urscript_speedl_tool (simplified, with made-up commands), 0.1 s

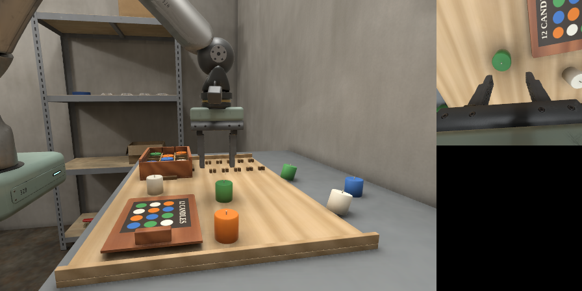R -3 122 507, 0 100 0, -100 0 -7, 56. Base. Camera 1013, 0 16 99, 100 1 0

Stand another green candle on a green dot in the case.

speedl(in_tool([0.043, -0.026, 0.047, 0.00, 0.00, 0.00]), a=5)
rq_move(126)
set_base([0.000, 0.000, 0.00])
